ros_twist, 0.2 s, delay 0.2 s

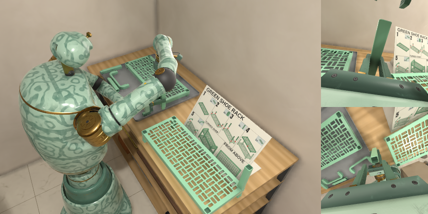R 526 0 1061, 0 0 -100, -26 -97 0, 42. L 526 -2 930, 97 -25 0, -25 -97 0, 24. Base. Camera -34 -869 1825, 39 62 -68, 84 -54 -1

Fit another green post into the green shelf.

right_twist: {linear: {x: -0.002, y: 0.001, z: 0.001}, angular: {x: 0.00, y: 0.00, z: 0.00}}
right_gripper: {position: 0.042}
left_twist: {linear: {x: 0.000, y: 0.000, z: 0.000}, angular: {x: 0.00, y: 0.00, z: 0.00}}
left_gripper: {position: 0.000}
cmd_vel: {linear: {x: -0.182, y: 0.114}, angular: {z: -0.01}}
